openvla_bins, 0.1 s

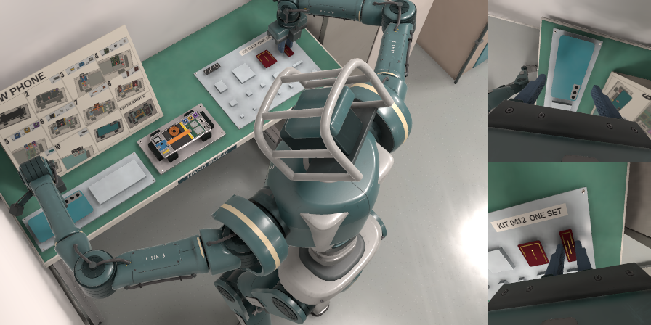R 123 -351 2079, -2 44 90, 80 -53 28, 21. L -482 113 1763, -4 44 90, -59 -73 34, 88. Base. Camera 1725, 4 -44 -90

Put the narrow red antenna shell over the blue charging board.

128 127 126 128 128 128 40 128 128 128 128 128 128 203 128 128 128
